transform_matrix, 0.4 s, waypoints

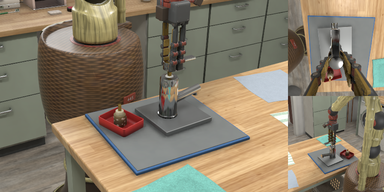R 443 -93 200, 0 0 -100, 96 -28 1, 38. Camera 1138 -1024 674, -58 68 -45, 76 65 2
matrix: 0.279 0.960 0.005 0.443 0.960 -0.279 -0.004 -0.093 -0.003 0.006 -1.000 0.200; gripper: 0.038

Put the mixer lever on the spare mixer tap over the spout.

matrix: 0.281 0.960 0.006 0.443 0.960 -0.281 -0.004 -0.093 -0.002 0.007 -1.000 0.194; gripper: 0.028
